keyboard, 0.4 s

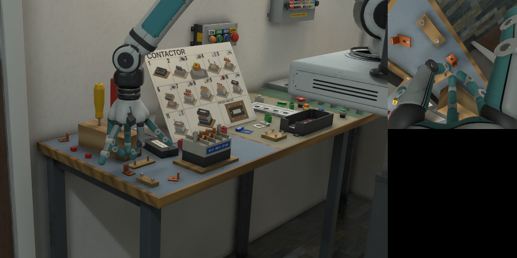R -151 491 1315, 0 100 0, -72 0 69, 18, tips 0 -17 147, 113 -36 129, 10 14 146, -10 13 146, -112 -36 131. Base. Camera 548, 1 30 95, 100 -4 0

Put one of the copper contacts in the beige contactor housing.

> a7 f27
